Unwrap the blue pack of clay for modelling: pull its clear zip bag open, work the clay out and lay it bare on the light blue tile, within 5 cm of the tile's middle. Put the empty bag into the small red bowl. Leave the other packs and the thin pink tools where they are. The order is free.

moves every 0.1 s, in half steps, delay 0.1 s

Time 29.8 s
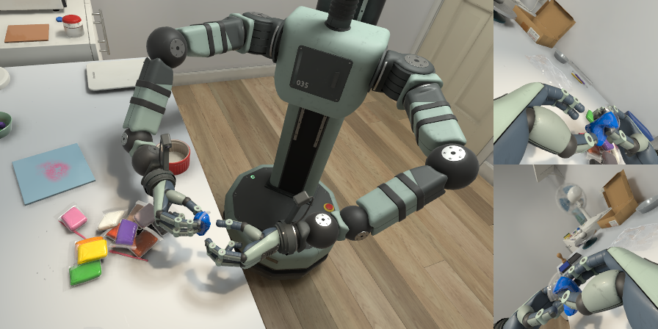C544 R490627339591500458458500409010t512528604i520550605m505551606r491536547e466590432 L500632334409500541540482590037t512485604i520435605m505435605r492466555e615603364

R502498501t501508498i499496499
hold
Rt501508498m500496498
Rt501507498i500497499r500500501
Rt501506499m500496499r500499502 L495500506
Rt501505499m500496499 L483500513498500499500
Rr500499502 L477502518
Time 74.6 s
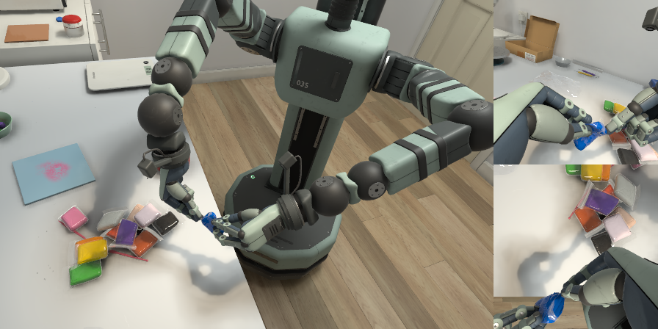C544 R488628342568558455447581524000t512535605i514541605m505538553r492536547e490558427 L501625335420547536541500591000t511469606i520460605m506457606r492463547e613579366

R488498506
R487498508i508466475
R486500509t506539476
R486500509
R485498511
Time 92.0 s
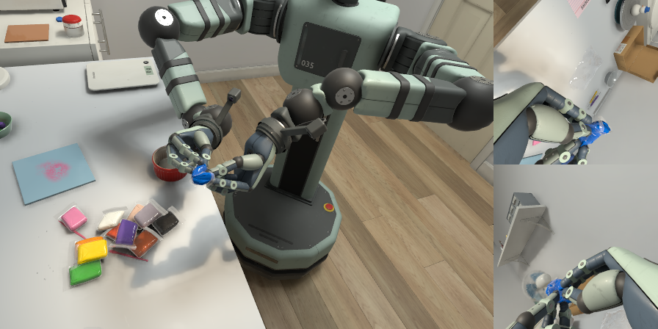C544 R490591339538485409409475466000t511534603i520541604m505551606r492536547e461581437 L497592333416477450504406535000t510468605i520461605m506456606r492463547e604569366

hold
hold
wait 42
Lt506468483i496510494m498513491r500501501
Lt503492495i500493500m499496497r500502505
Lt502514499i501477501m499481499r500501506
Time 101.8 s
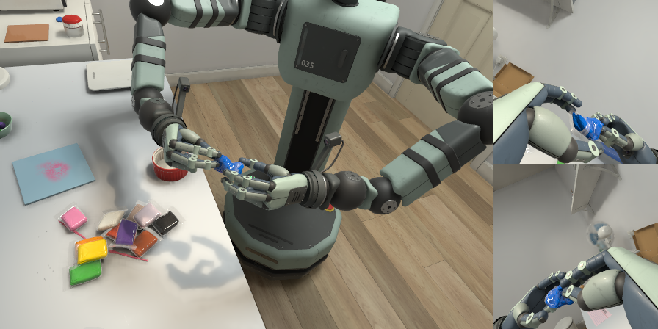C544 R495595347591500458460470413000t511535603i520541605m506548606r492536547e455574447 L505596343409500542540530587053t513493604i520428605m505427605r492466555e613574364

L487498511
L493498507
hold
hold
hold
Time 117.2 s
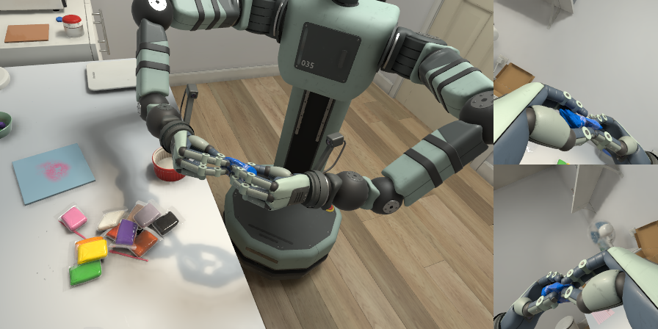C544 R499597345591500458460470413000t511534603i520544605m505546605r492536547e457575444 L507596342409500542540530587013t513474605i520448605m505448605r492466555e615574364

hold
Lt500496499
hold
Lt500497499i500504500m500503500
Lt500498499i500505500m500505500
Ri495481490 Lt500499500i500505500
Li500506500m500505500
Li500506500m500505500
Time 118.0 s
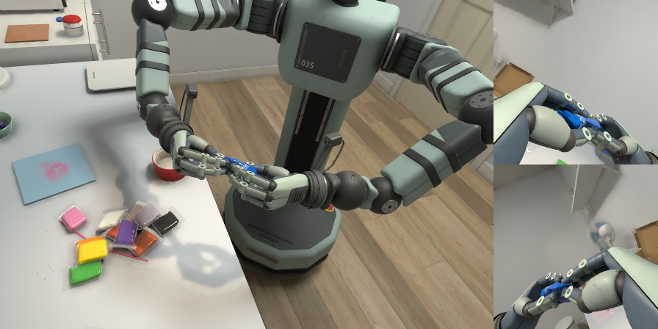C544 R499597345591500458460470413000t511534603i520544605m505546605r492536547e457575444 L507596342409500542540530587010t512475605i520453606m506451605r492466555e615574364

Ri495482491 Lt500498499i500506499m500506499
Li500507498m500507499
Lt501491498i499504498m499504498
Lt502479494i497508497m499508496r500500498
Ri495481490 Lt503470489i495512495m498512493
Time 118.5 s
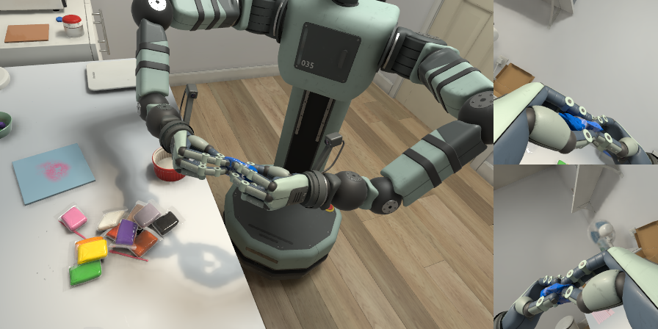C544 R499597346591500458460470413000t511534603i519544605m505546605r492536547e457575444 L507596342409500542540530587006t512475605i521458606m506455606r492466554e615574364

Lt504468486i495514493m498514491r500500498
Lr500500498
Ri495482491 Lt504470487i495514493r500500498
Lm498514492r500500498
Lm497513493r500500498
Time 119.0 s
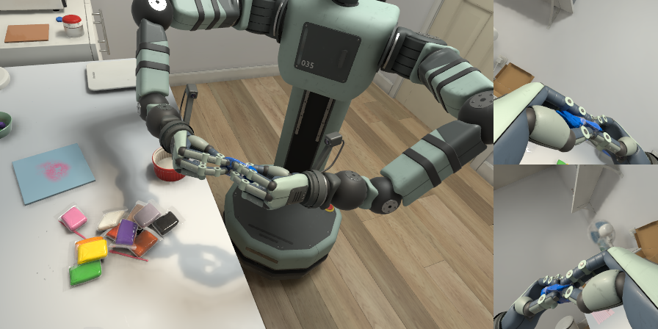C544 R499597346591500458460470413000t511534603i520543605m505546605r492536547e457575444 L507595342409500542540530587003t511472604i520459605m506455605r492466551e615574364

Lr500500498
R503498502 L503500502m499514493r500500498
R500498503t507532481 Lt505471487r500499498
R498498503m498481489 L504498501r500499498
R496498505 L506498499m500514492
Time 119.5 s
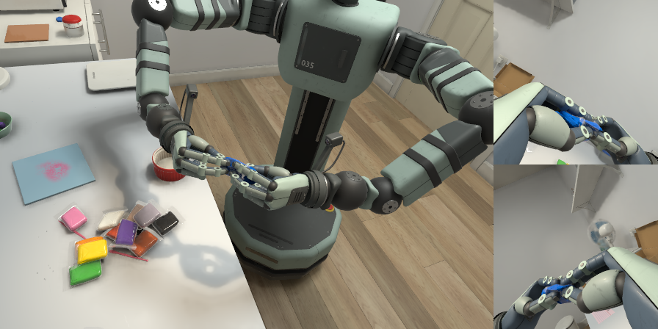C544 R499597346591500459460470413000t511534603i520543605m505545605r492536547e457575444 L507596342409500542540530587002t511472604i521458605m503456605r492465548e615574364

R495498504 L508500499r500499499
R494498505i495481490 L510500497
R491498506 L511498495
L511498495
R488498506t506533480 L512498494
R485498507 L515498493
hold
Rm498481488
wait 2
L514500491t504473488
Lt504476490i495513494m500513493
L517498490t503478492i496512495m500512494
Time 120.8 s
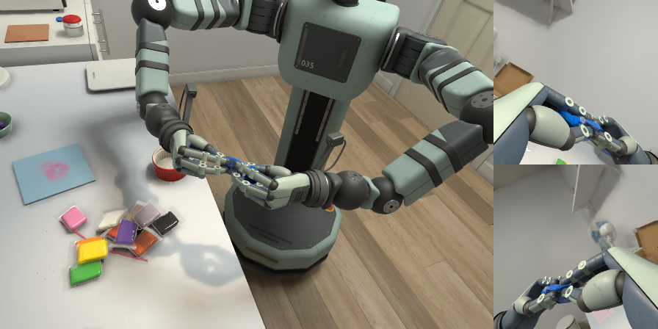C544 R499597346591500459461470413000t511534603i520543606m505545606r492536547e457575444 L507596343409500543540530586002t512471604i521458605m504455606r492464547e615574364

Lt503479492i496510495m500511494
L517498490t503479493i495509496m501511494
L517498490t503479493
Lt503480493m501511494
Lm499512494
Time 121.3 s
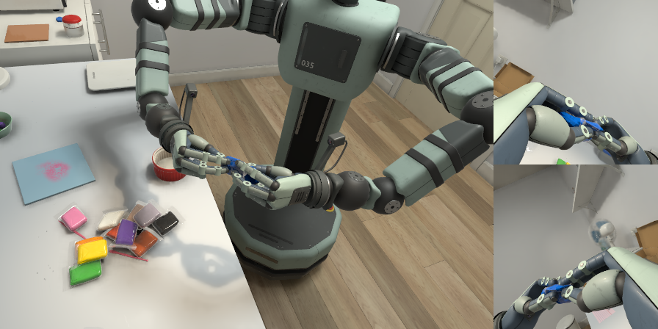C544 R499597346591500459461470413000t511534603i520543606m505545606r492536547e457575444 L508596342410500543541530586003t512472605i522459605m505454607r492464547e616573364

hold
Lt503481493
hold
Lt503482494i495508497m501511494
L517500490t502489496i498502499m501505496r500501502
L518500488t502499498i499493500m501496497r500501504
L518498488t501505499i500488500m500491497r500500506
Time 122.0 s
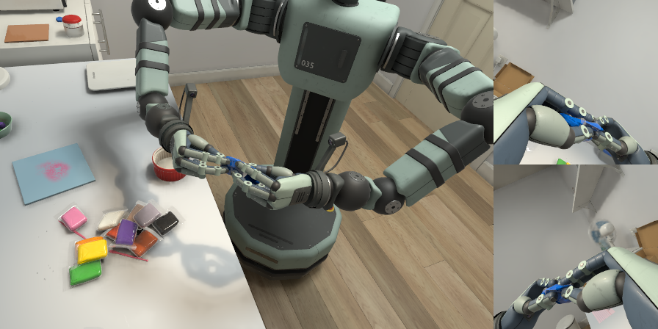C544 R499597346591500459461470413000t511534603i520543606m505545606r492536547e457575444 L508596342410500543541530586005t511472605i521458606m505453607r492465548e616573364

L516498492i498486499m501492498r500501505
L511498495t500503500i499489499m501494499r500501504
L507498497t500501500i499495500
Li500499500m500500501
Lr500500501
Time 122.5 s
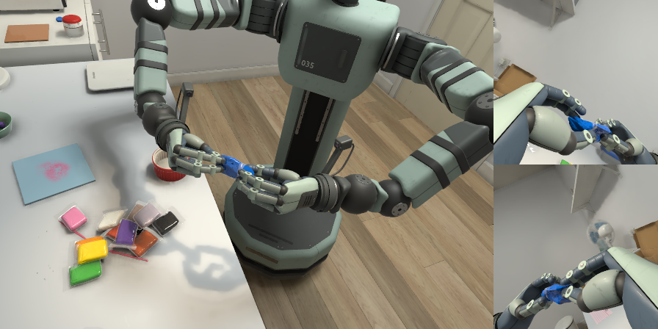C544 R497597347591500458460470413000t511534603i520543605m505545606r492536547e456575445 L511596340409500542540530587022t513478605i520444605m506443606r492466555e618573364

Li500501500
hold
Lt500499499
Lm500500499
L499500504t500498499
Lt500499500m500502499
Lt500494499i500502499m500504499r500500499
Lt501489498i499505499m499507499r500500497
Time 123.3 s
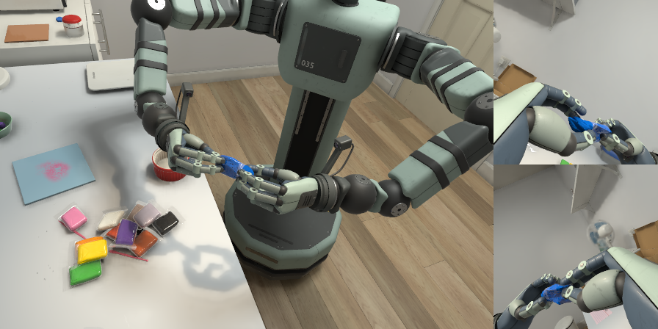C544 R497597347591500458460470413000t511534603i520543605m505545606r492536547e456576445 L510596341409500542540530587019t513477604i520445605m506446605r492466555e618573364

Lt501485496i499507498m499508497
Lt501489497i500504499m500506498
Lt501489497i500503499m500507497r500500498
Lt502480492i499507498m500512495r500500498
Lt503470485i498513495m499517492r500500498
Lt503471484i498513495m499517492r500500498
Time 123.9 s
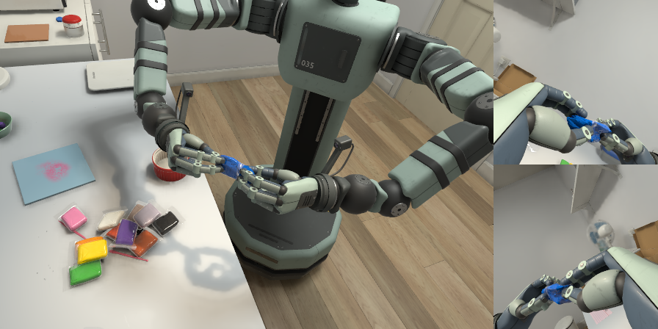C544 R497597347591500458460470413000t511534603i520543605m505545606r492536547e456576445 L510596341409500542540530587007t514469603i519451603m506449604r492466551e618573364

Lt503473485i498513495r500500498
Lm498515493r500500498
Lt503475486i498513495m497515493r500499498
hold
L502498501t502478488m498514493
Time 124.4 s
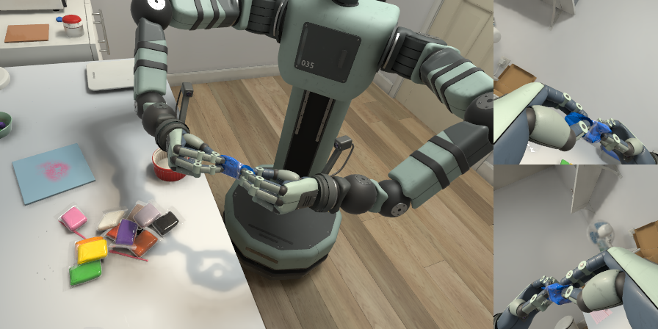C544 R497597347591500458460470413000t511534603i520543605m505545606r492536547e456576445 L511596340409500542540530587000t515464601i518452604m504453604r492465548e618573364

R500498503 L504498501t502481490i500513495m502512494r500499499
R498498503 L507498500t501483491i500512495m502511495
R496498505 L507498500t500484493i500511496m501510495
R494498505 L507498500t500486494i499509497m502509496
R494498505 L508498499t500487495
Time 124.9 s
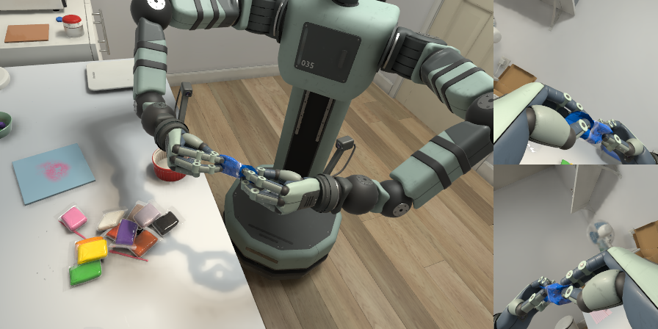C544 R497597347591500458460470413000t511534603i520543605m505545606r492536547e456576446 L511596340409500542540530587000t515464602i519453604m504454604r492464547e618573364

R494498505 L508498499t499488495i499508497m500508496
L510498497t499491497i499506498m499507497
R495498504 Lt499493498i499504499m499506498
L507498497t499495498i499503499m499505498
Lt498496499m500504498
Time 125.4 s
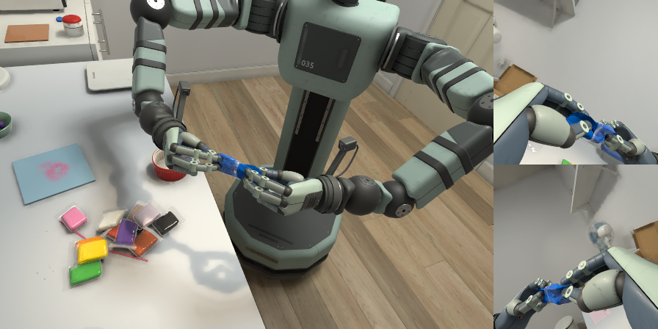C544 R496597347591500459460470413000t511534603i520543605m505545606r492536547e456575446 L512596340409500542540530587000t515466603i519453605m505453605r492464547e619573364

Lt498498499i500502499m500503498
Lt498498500m500503499r500500501
Lt498499500i500501500r500500502
Rt505527487i496485493m499484491r500501499 Lm500503499r500501503
R498500503t504520491i497489495m499488493
R496498505t503516494i498491496m499490495 Lt499498499r500501502
Rt503513496i498492497m500491496 Lm500502499r500501502
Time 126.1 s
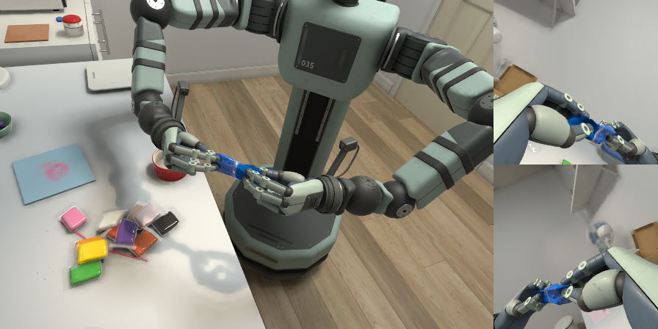C544 R495597348591500458460470413000t511533604i521543606m504545606r492537547e455576446 L512596340409500542540530587003t514469604i520454605m505453606r492465550e619573364

R498498503t503510497i498494498m501492497 Lt499499500i500499500r500500502
R498500503t503509497m501493497 Lr500500502
R496500505t503508497i499494498 Lr500500502
Rt502508498i498495498r500499501
Rt502507498m499494497
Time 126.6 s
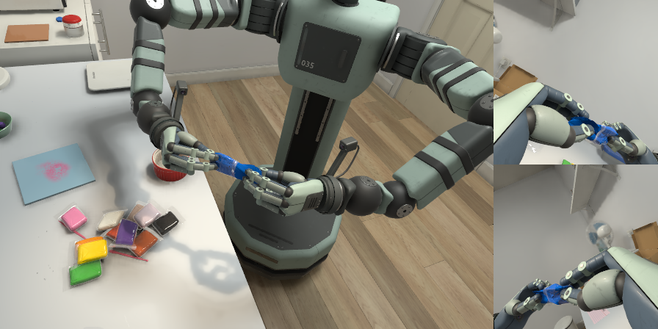C544 R494597348591500458460470413000t511532605i520543606m505545607r492536548e455576447 L513596340409500542540530587005t514471605i520453605m505453606r492466554e619573364

Rr500499502 Lr500500501
Rt502507498
Rr500499502
Rt502506498
Ri499496499m500495498
Rt502505499r500500502
Rt502505499i499497499m500496498
Rr500500502
Rm500496498r500499502
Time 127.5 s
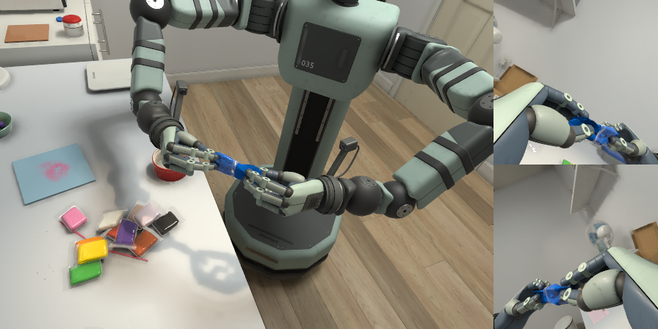C544 R494597348591500458460470413001t511530605i520542606m505545607r492535552e455576447 L513596339409500542540530587005t514471605i520453605m505453606r492466554e619573364

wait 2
R498498503t502505499r500500501
R494498505
R494498505
R494498505i500498499
hold
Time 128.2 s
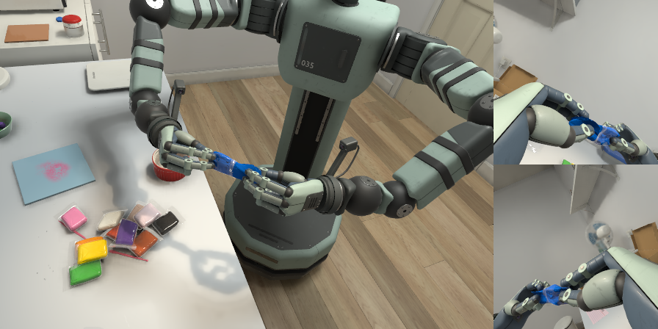C544 R493597348591500458460470413001t511529605i520542605m505545606r492534553e455576447 L513596340409500542540530587005t514471605i520453605m505453606r492466554e619573364

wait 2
Rt502510498i499497499m500495498
Rt502511497r500500498
Ri499496499m500494497
Rt502511497m499494497r500500498
Rt502511497r500501498
hold
R499498504 L506500499
R486498509r500500499 L516500494
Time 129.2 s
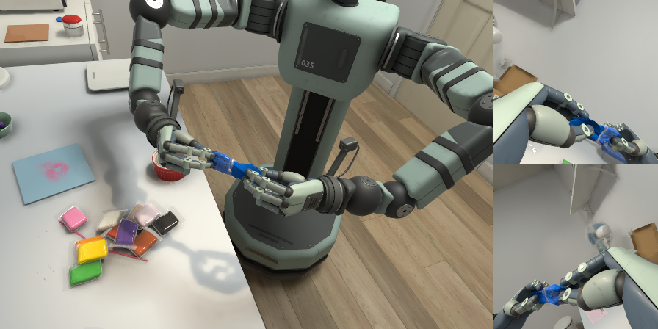C544 R493597348591500458460470413001t511530606i521542606m505544607r492535550e455576448 L513596339409500542540530587005t514471605i520453605m505453606r492466554e619573364

R475498514 L527498490
R480498510 L523498492
R495498506 L509498501t499500500i500499501m500498500r500500501
hold
hold
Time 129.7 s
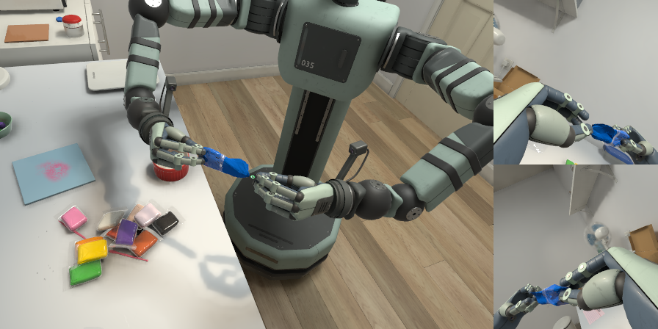C544 R489597350591500458460470413001t511530606i521542606m505544607r492535549e454576450 L516596338409500542540530587004t513469605i520452606m505453605r492466555e622573364

R502498501536500484500t502513496i498494498m500493497
R504498501575498468500t503517494i497492497m499491495e493438537
R505496504590498461500t503520493i497491497m499490495r500501499
R504498505591500462500r500501498 L503498502
R502502501591500462500
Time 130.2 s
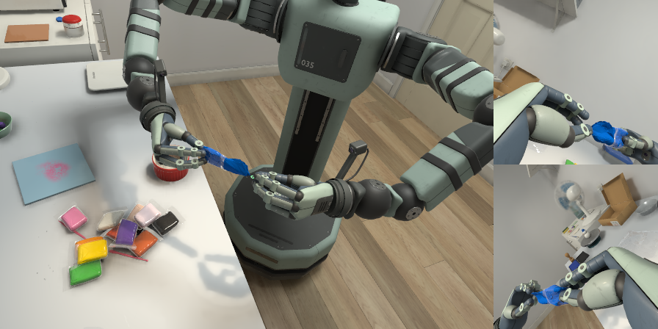C544 R489597351591499459462535414000t511530605i521541605m506544607r492536548e453562457 L516596338409500542540530587005t513469605i520452606m505452605r492466555e622573364

R500500500592500461500
R500500500592500461500m499489495
R502498501585500465500
R502498501554500477500t503520493
R502498501520500492500
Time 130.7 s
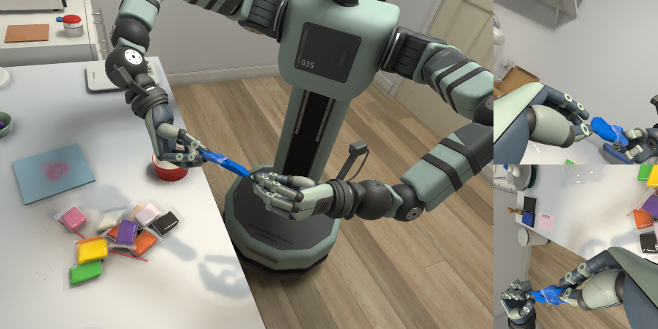C544 R489597350591500458484592464000t511530606i521541605m508544607r492536547e459554451 L516596338409500542540530587005t513469605i520452606m505452605r492466555e622573364

Rt503521493
R502498504i496492497
hold
Ri496491496m496488494
hold
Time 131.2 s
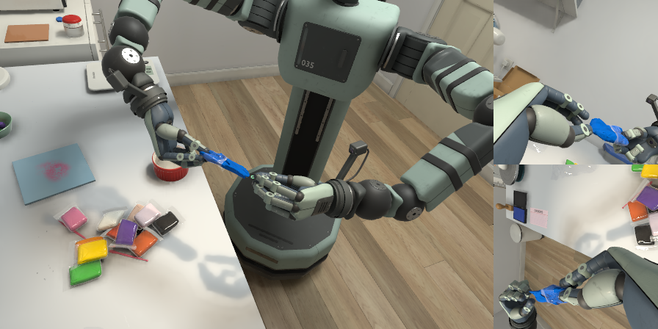C544 R489597350591500458484592465000t511530606i521540605m506544607r492536547e459554451 L516596338409500542540530587005t513469605i520452606m505452605r492466555e622573364

Rt505531486i494487494m497484491 L500498503497502508500t500503500i500497500m500497500
Rt508541477i492484491m500480487 L500498503494506518500t500507500i500494500m500493500
Rt509542476 L499500502491510526500t500510500i500491500m500490500
Rm498479486 L498504499490510527500t500511500i500489500m500489500
L496506499490510527500t500512500i500488500m500489500
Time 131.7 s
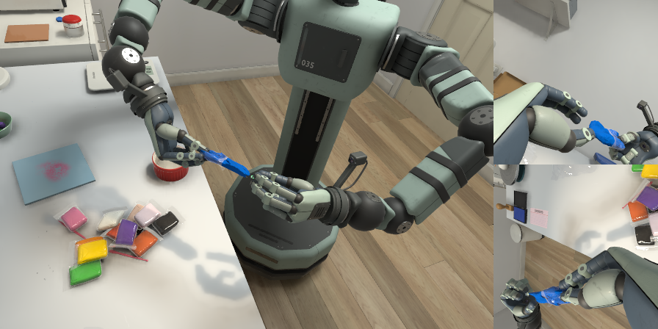C544 R489597350591500458484592465000t510531605i521538604m506543607r492536547e459554451 L516596338413488547539541582023t512478605i520443606m505443605r492466555e616584363

Ri492484491 L493506500490510527500t500510500i500490500m500490500
L490504503492510529500m500494500e447598519
L487502508492510529500e439602530
L484502508493508520500e441578531
L478500514e456540520
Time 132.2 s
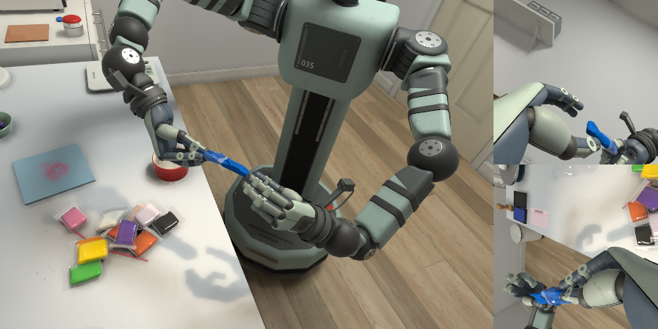C544 R489597350591500458484592465000t510532605i520538604m505543607r492536547e459554451 L513597338422473557535556575042t512488605i520433606m505434605r492466555e603606369

L468496521500500503500e470514511
L455492529
L451492531
L452492529
L460492525
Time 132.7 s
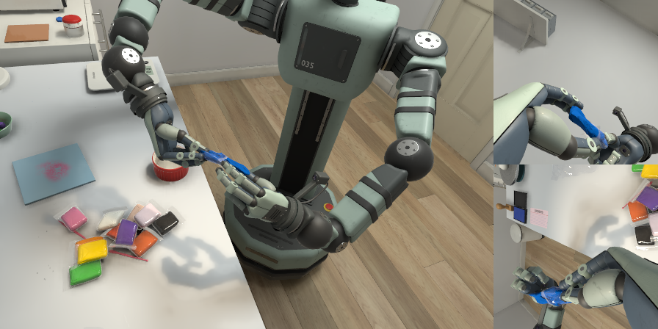C544 R489597350591500458484592465000t509532605i520538604m505543607r492536547e459554451 L501596345423472557534556575042t512488605i520433606m505434605r492466555e595607371

L472492519
L486494512
L497496508
hold
hold
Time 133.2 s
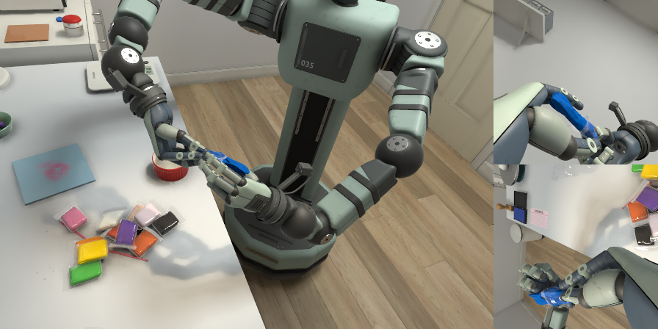C544 R489597350591500458484592465000t509532605i520538604m505543607r492536547e459554451 L497595347423472557534556575043t513489605i520433606m505434605r492466555e592606372

Lt501499500
hold
hold
Lt500498500
L505496504t500498499
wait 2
Li500501499
Lt500496501i500504500m500504500
Lt500493501i500508500m500507500
Lt500489500i500510500m500510500
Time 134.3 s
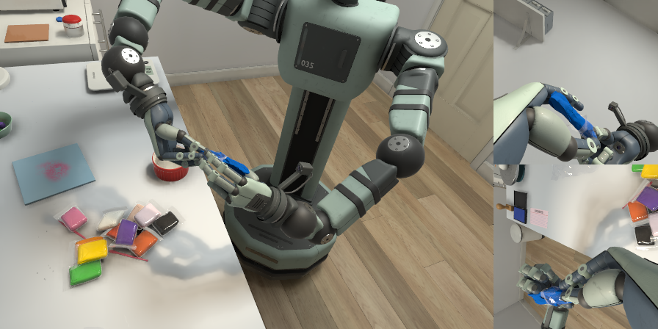C544 R489597350591500458484592465000t509532605i520538604m505543607r492536547e459554451 L497595347423472557534556575037t512487605i520437606m505437605r492466555e592606372

Lt500488500i500511500m500511500
Lt500501500i500506500m500505500
Li500505500m500505500
Lt501484497i499507498m500507498
Lt503468490i498513495m500512494r500500498
Lt505457482i497517492m499517491
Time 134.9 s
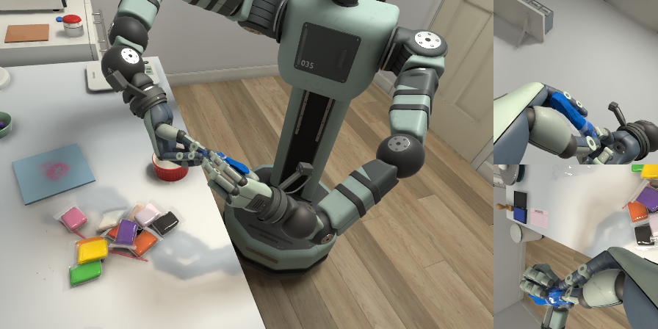C544 R489597350591500458484592465000t509532605i520538604m505543607r492536547e459554451 L497595347423472557534556575024t512484605i519449605m505447605r492466555e592606372

Lr500500498
Lt504464484r500500498
Lt504468486i500513495m500514494r500500498
Lt502472488i500510497m500512495r500500498
Lt501476490i500509497m500511496r500500498
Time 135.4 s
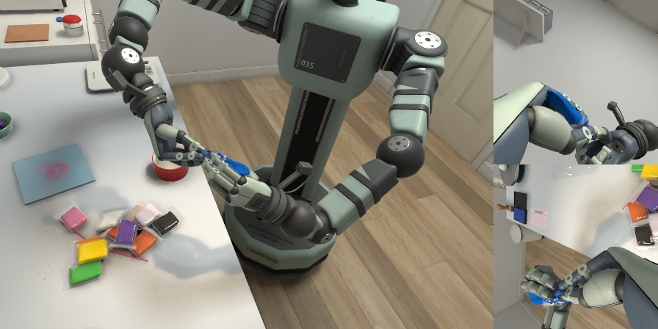C544 R489597350591500458484592465000t510532605i520538604m506543607r492536547e459554451 L497595348423472557535557575008t515474603i518455603m504451604r492466552e592606372

Lt500481493i499506498m501509497r500500498
Lt499487496i500504499m502506498r500500498
R502498504 L506498499t499490498i500502500m501505499r500500498
R499500504 Lt499492498i500501500m500505499r500499498
R498500503 L508498499t499493499i500501500m500504499
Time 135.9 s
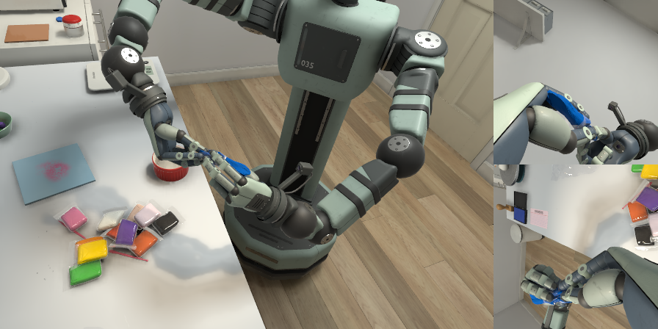C544 R489597350591500458484592465000t510532605i520538604m506543607r492536547e459554451 L497595347423472557535556575011t514476605i519455604m505450606r492465548e592606372

R496500505 L510496497t499493499i500501500r500499500
R496498505 L511496498t499493499m500504499r500500502
R494498505 L512496497t499493498i500501500r500500503
R494500505 Lr500501503
R491500506 L514498495t499493499r500501503
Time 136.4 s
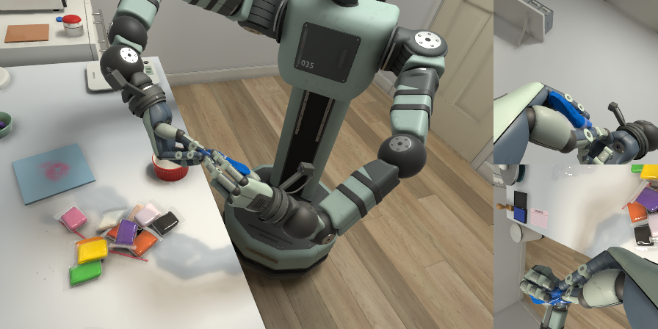C544 R488597351591500458484592465000t510532605i520538604m506543607r492536547e459554451 L497595347423472557535556575014t513478605i520454605m505449607r492465550e593606371

Lt500493499
L510498497t500493499r500500502
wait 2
Lt500489497i500502499m500507497r500500501
Lt501484496i499504499m499509496r500500499
Lt502480494i499506498m499511495r500500498
Lt502480494
Lr500500498
Lr500500498
